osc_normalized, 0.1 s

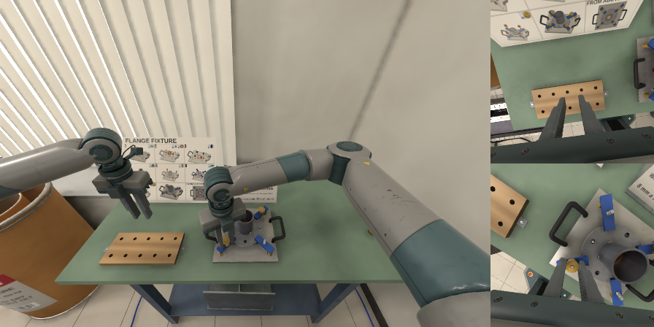R 440 67 212, 0 0 -100, 44 -90 0, 26. L 485 342 296, 0 0 -100, 0 -100 0, 29. Base. Head 0 35. Camera 143 3 748, 81 0 -58, 0 -100 0

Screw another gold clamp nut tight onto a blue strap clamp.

[0.004, 0.002, -0.001, 0.000, 0.000, -0.321, 0.75, 0.000, 0.000, 0.000, 0.000, 0.000, 0.000, 0.55, 0.000, 0.000, 0.000, 0.000, 0.000]
